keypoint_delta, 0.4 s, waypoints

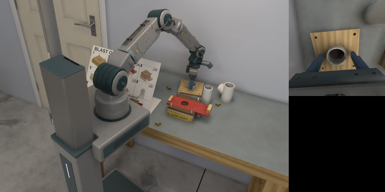R 307 904 1361, -1 100 0, -28 0 -96, 80. Base. Camera 944, 1 59 80, 100 -2 0

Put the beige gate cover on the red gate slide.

R500513500500499501500500501 B500500500
